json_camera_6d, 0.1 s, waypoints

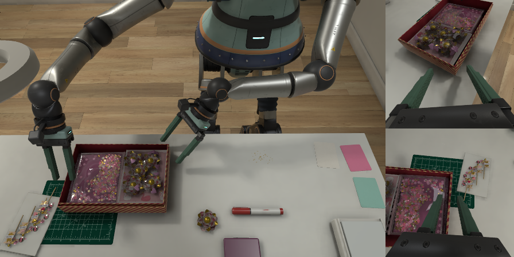R -352 128 724, 2 92 39, -100 1 3, 34. L -63 61 799, -59 73 35, -55 -68 48, 80. Camera 731, -2 -56 -83
{"right": {"position": [-0.352, 0.128, 0.724], "rotation": [-0.022, 0.391, -0.920, -1.000, 0.010, 0.028], "gripper": 0.034}, "left": {"position": [-0.063, 0.061, 0.799], "rotation": [-0.585, -0.090, -0.806, -0.554, -0.682, 0.478], "gripper": 0.080}}

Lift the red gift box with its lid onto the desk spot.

{"right": {"position": [-0.352, 0.143, 0.726], "rotation": [-0.014, 0.386, -0.923, -1.000, 0.013, 0.020], "gripper": 0.034}, "left": {"position": [-0.071, 0.069, 0.804], "rotation": [-0.591, -0.082, -0.803, -0.558, -0.678, 0.479], "gripper": 0.080}}
